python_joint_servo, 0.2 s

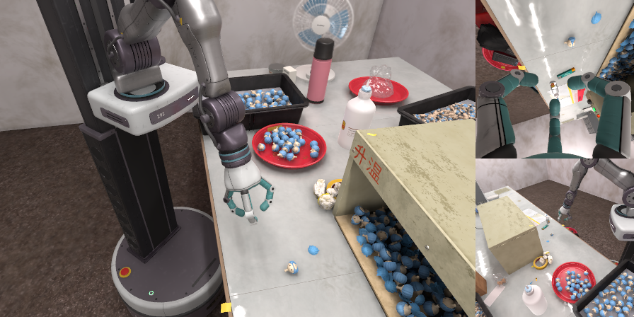R joints 14 47 113 -5 -20, 486 -108 162, 40 -10 -91, 91 12 39, 39, tips 0 -30 113, 21 12 111, -21 12 111. Torso joints 691. Camera 685 -454 646, -44 63 -64, 83 56 -1
arm.servo_j([0.250, 0.816, 1.980, -0.082, -0.350])
arm.gripper.move(0.039)
arm.move_thumb(0.000, -0.030, 0.113)
arm.move_index(0.021, 0.012, 0.111)
arm.move_middle(-0.021, 0.012, 0.111)
torso.move(0.691)

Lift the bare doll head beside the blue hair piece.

arm.servo_j([0.192, 0.923, 1.867, -0.135, -0.572])
arm.move_thumb(0.000, -0.026, 0.111)
arm.move_index(0.022, 0.013, 0.111)
arm.move_middle(-0.022, 0.013, 0.111)
